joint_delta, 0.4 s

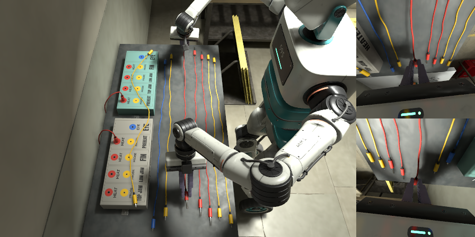R joints 101 48 -119 99 -103 91 -34, 460 -386 61, -3 -47 -88, 100 -7 0, 13. L joints 104 47 -123 102 -100 90 -29, 446 374 62, -4 47 -88, -99 -11 -1, 13. Torso joints 384. Base. Camera 474 661 971, 1 -55 -83, -100 -3 1

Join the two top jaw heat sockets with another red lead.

R553536589423639524465487 L570567567428626514439487 T503 B500500500
